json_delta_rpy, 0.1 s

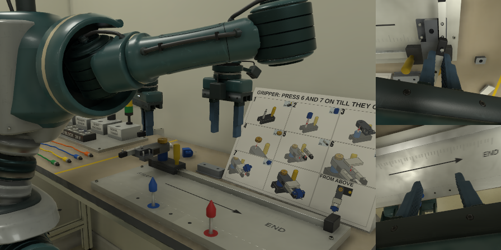R 358 -268 182, -1 0 -100, 3 -100 0, 55. L 358 22 127, 2 0 -100, 26 97 1, 11. Base. Camera -284 -775 388, 69 68 -23, 70 -71 0

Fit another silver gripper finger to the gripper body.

{"left": {"position": {"x": -17.9, "y": -8.6, "z": -2.1}, "rotation": {"roll": -0.1, "pitch": -0.2, "yaw": 4.0}, "grip": 0.00}}
